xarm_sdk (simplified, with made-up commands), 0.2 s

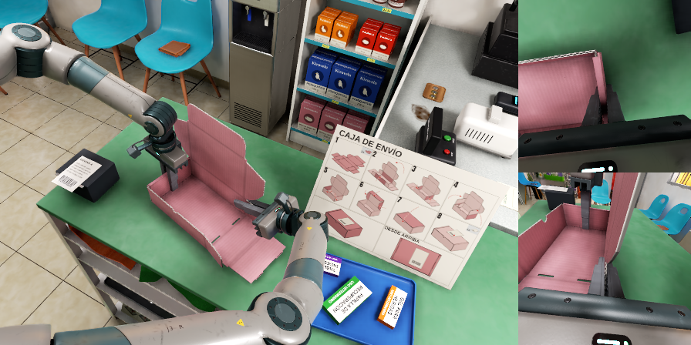R 700 -91 39, -2 91 -42, 100 2 0, 3. L 618 115 16, 0 0 -100, -2 100 0, 9. Base. Camera 236 -523 888, 52 41 -75, 67 -74 6
right.set_servo_cartesian([700.4, -91.2, 39.3, -179.3, -65.2, 90.8])
right.set_gripper_position(17)
left.set_servo_cartesian([617.6, 114.5, 15.7, 179.9, 0.2, -178.6])
left.set_gripper_position(61)
base.move(0.0, 0.0, 0.0)

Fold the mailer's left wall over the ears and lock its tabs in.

right.set_servo_cartesian([700.8, -91.7, 38.8, -179.7, -65.1, 91.2])
right.set_gripper_position(0)
left.set_servo_cartesian([616.6, 113.3, 12.5, 180.1, 0.0, -178.5])
left.set_gripper_position(49)
